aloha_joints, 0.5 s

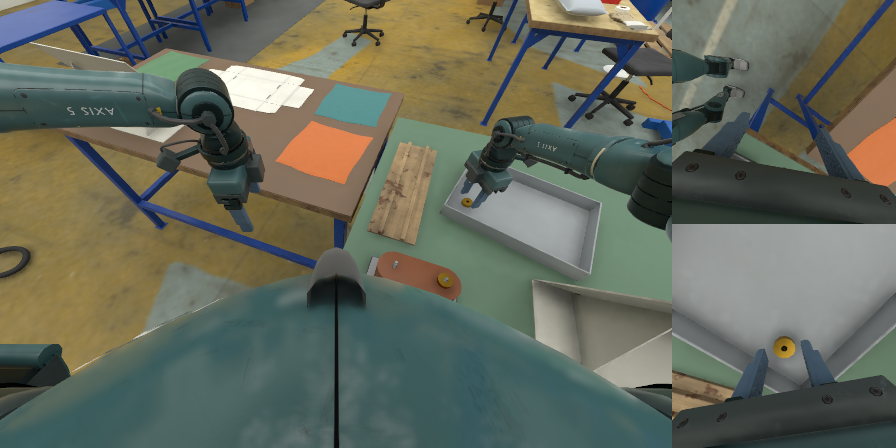R joints 75 38 -102 48 -85 66 -94, 573 -376 878, 0 -1 -100, -97 -24 0, 44. L joints 100 44 -109 113 -88 76 -20, 414 166 1034, 0 0 -100, 100 4 0, 86. Torso joints 502. Base. Head 0 55. Camera 101 0 1419, 57 0 -82, 0 -100 0
[1.743, 0.762, -1.895, 1.971, -1.537, 1.333, -0.346, 0.78, 1.306, 0.656, -1.782, 0.829, -1.483, 1.153, -1.638, 0.40, 0.502, 0.000, 0.000, 0.000, 0.001, 0.960]

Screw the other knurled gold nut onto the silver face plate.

[1.743, 0.762, -1.895, 1.971, -1.537, 1.333, -0.346, 0.78, 1.262, 0.621, -1.775, 0.763, -1.477, 1.120, -1.668, 0.40, 0.502, 0.000, 0.000, 0.000, 0.001, 0.959]
